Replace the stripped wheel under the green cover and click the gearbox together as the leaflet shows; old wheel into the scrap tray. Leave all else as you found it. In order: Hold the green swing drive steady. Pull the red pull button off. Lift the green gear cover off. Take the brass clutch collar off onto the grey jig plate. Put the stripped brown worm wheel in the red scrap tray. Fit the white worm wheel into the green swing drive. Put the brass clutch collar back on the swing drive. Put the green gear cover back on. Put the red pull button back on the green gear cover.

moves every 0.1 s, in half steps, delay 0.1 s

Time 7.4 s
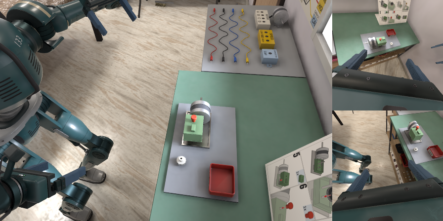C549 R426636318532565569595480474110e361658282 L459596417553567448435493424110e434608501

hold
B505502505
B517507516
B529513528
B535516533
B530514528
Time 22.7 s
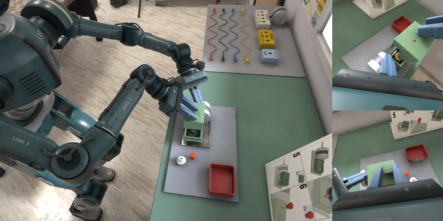C549 R516651371573567487482500402027e438625314 L523668394532567433409501458000e452643481

hold
R511504494 L500530500
R524504484 L500506500
R545510471 L496480509
R563524457 L490454524
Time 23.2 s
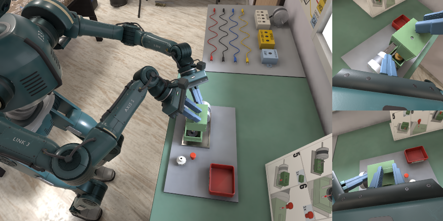C549 R520652368573567487482500402027e438625314 L523668394530569434409500458000e452642480

R571540449 L481442540500500500540
R571558449 L477454551500500500540
R562574456 L475462559502500501540
R544584468 L472470562502500501540
R526578480 L471474564500502500540
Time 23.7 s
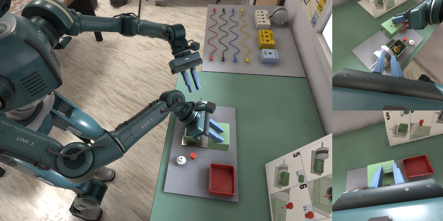C549 R537666356573567487482500402027e438628317 L517655406531570435409500457024e449637491

R511562494 L471480564500502500532
R503542499 L474484556
R500528500 L480490544
R499516502 L486494529
L492496518
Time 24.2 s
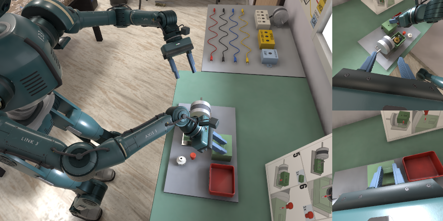C549 R540678354574567487482500402027e437633321 L510651421530570435409501458060e441634504

R497510501 L497500512
hold
hold
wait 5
R497510501499500502510
hold
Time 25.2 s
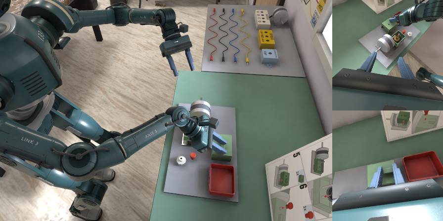C549 R540678354574566487482500402027e437634321 L509650423530570435409500458060e439633506

hold
hold
R497492501 L500502500
R493472501
R483448510500494500489
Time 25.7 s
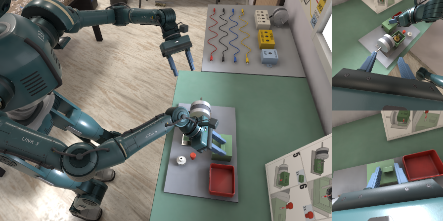C549 R539678354573567487482500402037e437634320 L509650423530570435409500458060e439633506

R466432525500484500500
R450434542500476500500
R439450559500472500500
R433472572500468500500
R433492578500464500500
